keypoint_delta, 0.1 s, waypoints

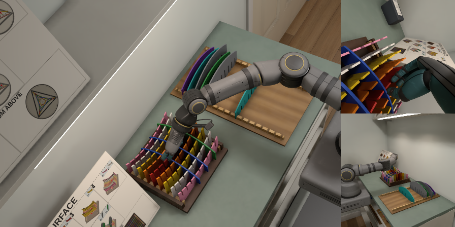R -185 1325 724, -31 94 11, -48 -5 -87, 13, tips 13 27 105, 18 52 106, 3 52 106. Base. Camera 1453, -11 83 55, 99 14 0

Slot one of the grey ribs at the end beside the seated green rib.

R511459531511500509498500506t500500500i500501500m500500500 B500500500
